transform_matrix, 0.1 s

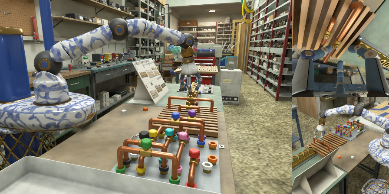R 637 357 112, 11 20 -97, -3 98 20, 48, tips 0 -33 147, 28 16 147, -28 16 147. Base. Camera 738 -719 338, -30 92 -24, 95 31 -1
matrix: -0.994 -0.025 0.107 0.637 -0.003 0.979 0.204 0.357 -0.110 0.202 -0.973 0.112; gripper: 0.048; thumb: 0.000 -0.033 0.147; index: 0.028 0.016 0.147; middle: -0.028 0.016 0.147
base: 0.000 0.000 0.000

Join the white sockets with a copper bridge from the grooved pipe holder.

matrix: -0.993 -0.029 0.113 0.636 -0.005 0.978 0.207 0.360 -0.117 0.205 -0.972 0.111
